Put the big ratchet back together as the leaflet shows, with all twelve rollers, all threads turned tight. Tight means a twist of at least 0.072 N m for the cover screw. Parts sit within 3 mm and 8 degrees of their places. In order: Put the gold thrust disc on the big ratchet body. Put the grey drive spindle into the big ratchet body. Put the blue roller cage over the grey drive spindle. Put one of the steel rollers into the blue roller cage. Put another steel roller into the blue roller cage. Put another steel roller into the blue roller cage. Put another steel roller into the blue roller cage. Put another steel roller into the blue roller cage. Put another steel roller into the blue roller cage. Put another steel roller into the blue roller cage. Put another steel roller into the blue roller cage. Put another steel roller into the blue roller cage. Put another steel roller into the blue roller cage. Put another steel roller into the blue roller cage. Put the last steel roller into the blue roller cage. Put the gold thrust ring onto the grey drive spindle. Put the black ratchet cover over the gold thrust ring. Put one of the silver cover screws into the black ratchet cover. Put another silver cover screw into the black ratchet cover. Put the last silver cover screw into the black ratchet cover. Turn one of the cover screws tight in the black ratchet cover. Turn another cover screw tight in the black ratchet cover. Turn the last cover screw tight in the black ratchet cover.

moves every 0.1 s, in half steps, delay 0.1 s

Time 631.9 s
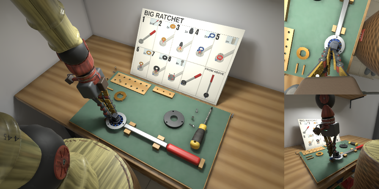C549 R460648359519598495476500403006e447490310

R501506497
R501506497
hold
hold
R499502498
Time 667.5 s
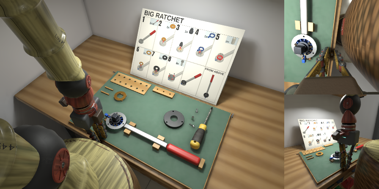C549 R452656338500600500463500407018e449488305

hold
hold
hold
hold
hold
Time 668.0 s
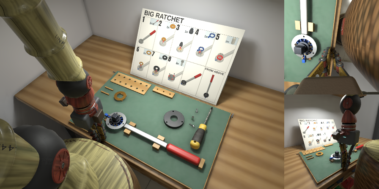C549 R452656338500600500463500407004e449488305

hold
hold
hold
hold
R499492498
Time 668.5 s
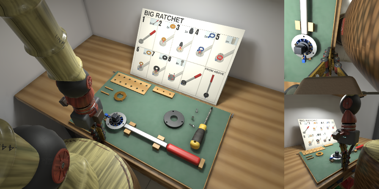C549 R452656338500600500463500407000e449488305

R499486498500500500517
R501480497
R501478497
R502478499
R501484497
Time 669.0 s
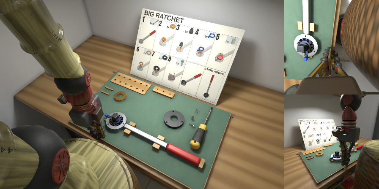C549 R451653338500600501463500407003e449486302

hold
hold
hold
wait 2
R499500498
R500506500499500498500
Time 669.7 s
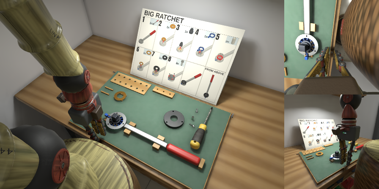C549 R452651338500600500463500407017e449485300

R500510500
R499512498
R501512497
R500512496
R501510497
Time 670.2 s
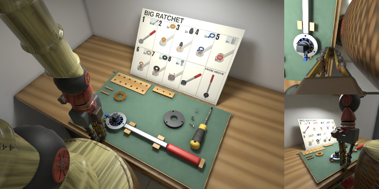C549 R451654338501600500463500407017e449487304

R499510498
R501506497
hold
hold
R500500496
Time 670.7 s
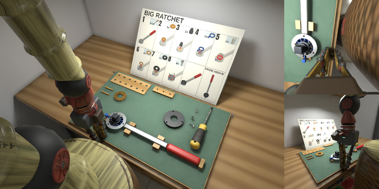C549 R451656338500600500463500407017e449488306

R500498496500500500490
hold
hold
hold
hold
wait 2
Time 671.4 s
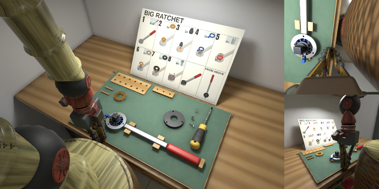C549 R451657338500600500463500407008e449488306

hold
R501496497500500500497
hold
hold
hold
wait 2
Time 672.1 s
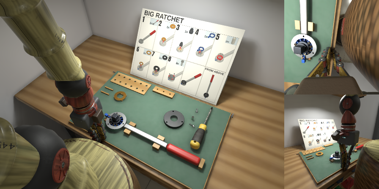C549 R451656338500600500463500407007e449488306

hold
R501480497
R503462501
R517440510
R536428526
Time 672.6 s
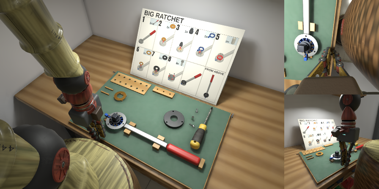C549 R452652338501600500463500407006e449486302

R562426547
R579432563
R584444566
R577460560
R553498537
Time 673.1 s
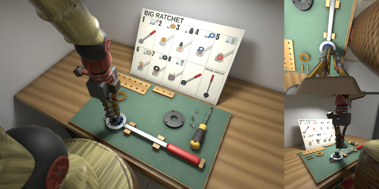C549 R468636351499600500463500407006e451480295

R528534517
R510554503
R503550501502500499500
R501530497
R500510496
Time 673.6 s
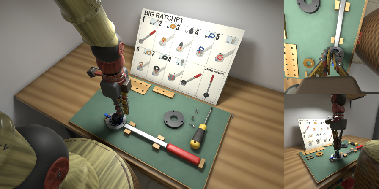C549 R473645355500600500463499407006e456484306

hold
hold
R501498497
hold
hold
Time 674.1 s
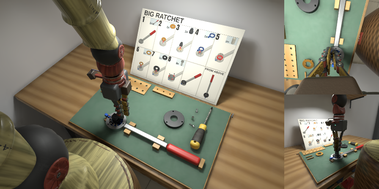C549 R473645355500600500463500407006e457485307

R502500499
R504502499
R504504499
R502506499
R497506497
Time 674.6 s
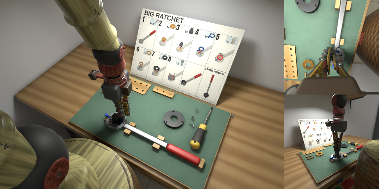C549 R474646355500600500463500407006e457485308

R496506495
R496504495
R499506496
R501506497
R503508497
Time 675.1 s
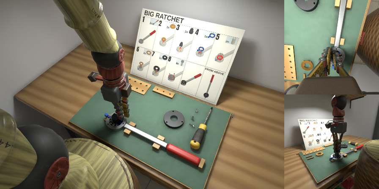C549 R473648355500600500463500407006e458486310

hold
hold
hold
R501496497
R503488497
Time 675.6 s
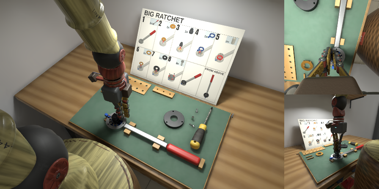C549 R473648355500600500463500407006e458486311

R503486497
R500490496
hold
hold
hold
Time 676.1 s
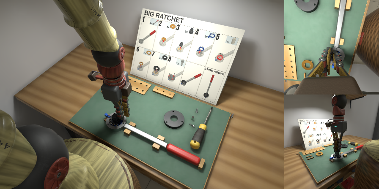C549 R473647355500600500463500407006e457486309

hold
R502498495
R500500496
R499502496
R499502496
R499504496
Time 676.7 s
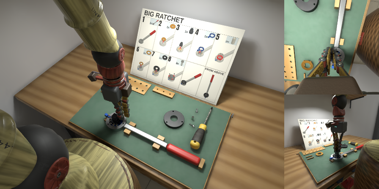C549 R473648355500600500463500407006e457486309

R501506497
R501508497
hold
hold
hold
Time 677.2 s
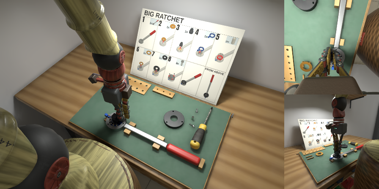C549 R473650355500600500463500407006e458487311

hold
R501498497500500500511
hold
hold
hold
R501496497
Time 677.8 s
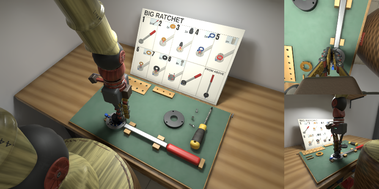C549 R473650355500600500463500407007e458487311

hold
R504494499
R510482498
R523470497
R557474497
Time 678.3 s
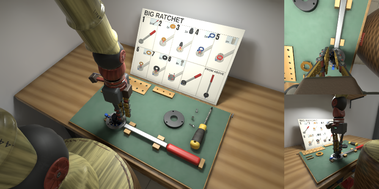C549 R474648355500600500463500407017e458486310

R594486497
R618496500
R626498502
R627500499
R626498497
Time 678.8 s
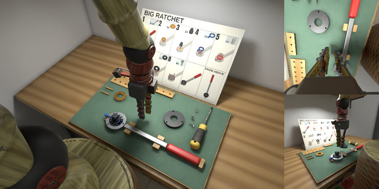C549 R496645355499600500463500407017e467487310

R626498497
R626498497
R624498498
R615502497
R588510499
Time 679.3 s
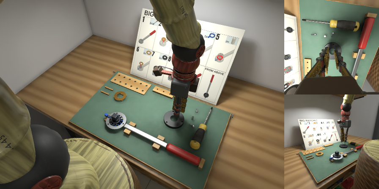C549 R527645355499600500463500407017e483491313

R553518498
R523514499
hold
hold
hold
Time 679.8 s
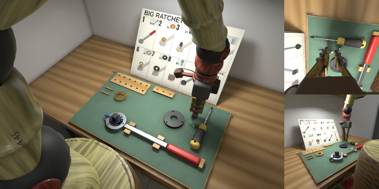C549 R541648355500600500463500407017e492496316

hold
hold
R498498501
hold
hold
hold
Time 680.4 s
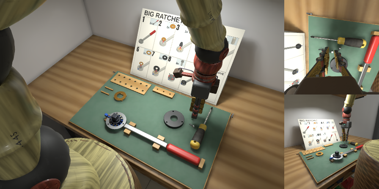C549 R541648356500600500463500407017e491496316

R498502494
R501508491500498500500
R502512493
R501512497
R497514499
R497514499
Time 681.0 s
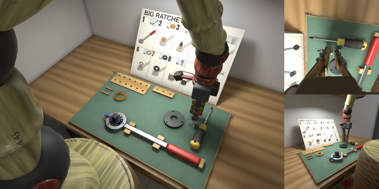C549 R541651355500600500464500407017e493497316

R497508499
hold
hold
R497496499500500500483
hold
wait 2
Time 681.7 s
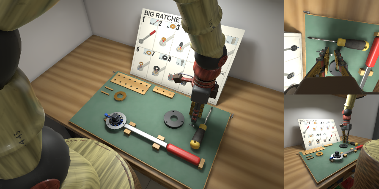C549 R541653355500600500464500407017e494498317

hold
hold
hold
hold
hold
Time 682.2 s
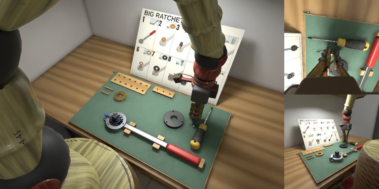C549 R541653355500600500464500407007e494498317

hold
hold
hold
R490476497502502499500
R475456497502504499500
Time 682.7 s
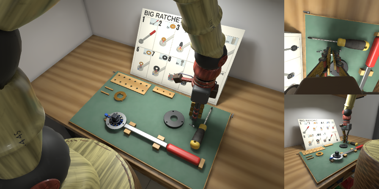C549 R541653355500600500464500407006e494498317

R436454495500514500500
R398470493498522501500
R377484493498528501500
R373488494501528502500
R370490493501528502500
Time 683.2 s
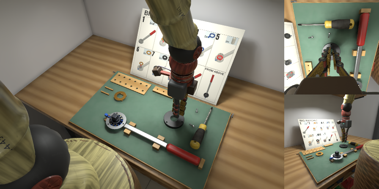C549 R520645354501600500449500414006e480490312

R372490493501528502500
R374488492501528502500
R374490492501528504500
R376490491501528504500
R385494492500526504500
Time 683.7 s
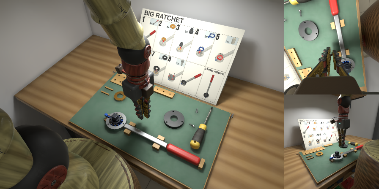C549 R489643352502600500430501428006e463485307

R413504493500520504500
R445516496500512504500
R475514497
R492506497501502502500
hold
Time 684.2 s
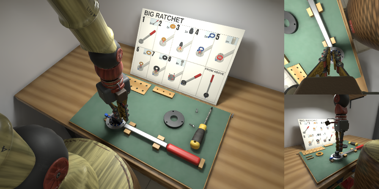C549 R472646351500600500422500437006e456484306

hold
hold
hold
hold
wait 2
R503496497
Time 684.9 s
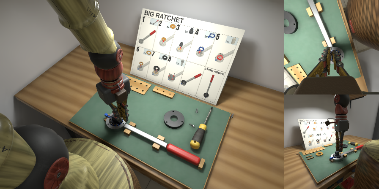C549 R472646351500600500422500437006e456484306

hold
hold
hold
R503500497
R503502497
R503504497
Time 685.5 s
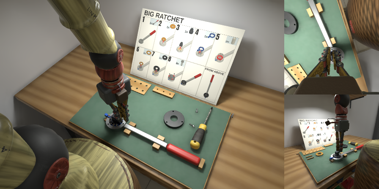C549 R473646351500600500422500437006e456484306

R501506497
R499506498
R496506500
R497504499
R499506498
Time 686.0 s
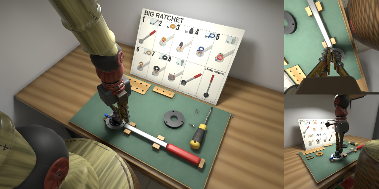C549 R473648351500600500422500438006e457485308

R501506497
R501506497
R501502497
R501500497
hold
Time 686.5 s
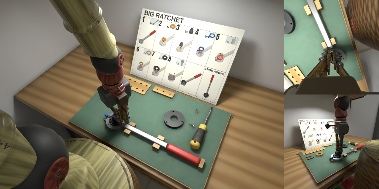C549 R473650351500600500422500437006e458486309

hold
hold
R501496497500500500511
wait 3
R501498497
hold
R501484497
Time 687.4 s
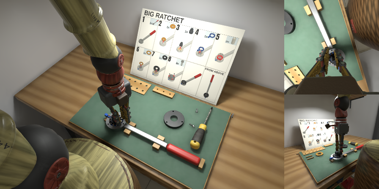C549 R473650351500600500422500438018e458486309

R501460497
R496436512
R488422535500494500500
R477432572500488500500
R469462605500482500500
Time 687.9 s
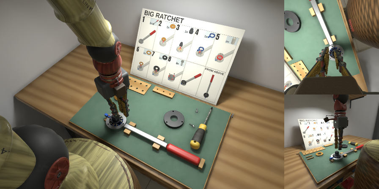C549 R472639354500600500423501437018e454482302

R462490627498480501500
R459502635499478503500
R458500633501478502500
R458498628503478501500
R458496628503478501500
